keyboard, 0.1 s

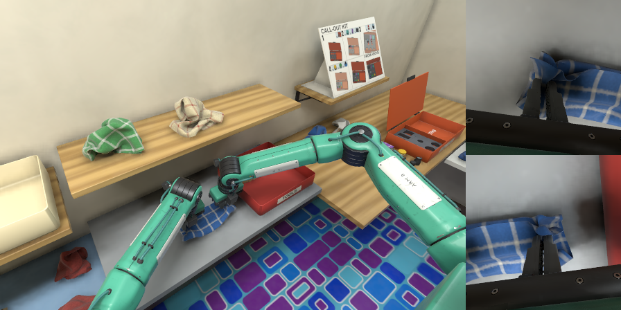R -42 721 636, -16 96 21, 81 0 59, 3. L -165 721 545, -15 97 20, 80 0 59, 9. Base. Camera 1605, 0 61 79, 100 1 0

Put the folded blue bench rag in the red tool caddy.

R> f1 w1 x1 L> f1 x4
